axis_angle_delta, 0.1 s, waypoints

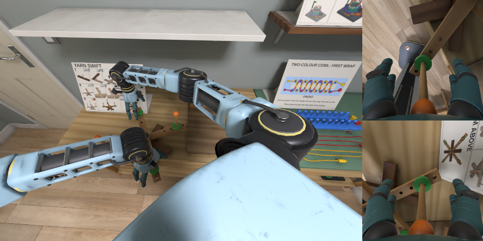R 603 -164 131, 0 0 -100, 68 -73 0, 112, tips 19 -67 131, 19 66 131, -19 66 131, -19 -66 131. L 282 -48 129, 0 0 -100, 23 -97 0, 112, tips 19 66 131, 19 -66 131, -19 -66 131, -19 66 131. Base. Head -42 55. Camera 104 -48 643, 43 -39 -81, -67 -75 0

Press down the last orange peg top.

right position: 0.0 -0.1 -1.0; rotation: -0.12 0.95 -0.28 0.3; gripper: 11.2; index: 0.0 0.0 0.0; middle: 0.0 -0.1 0.0; ring: 0.0 0.0 0.0
left position: 0.2 0.1 -0.8; rotation: -0.31 -0.35 0.88 0.7
base: 0.0 0.0 0.0
head: 0.9 -0.3
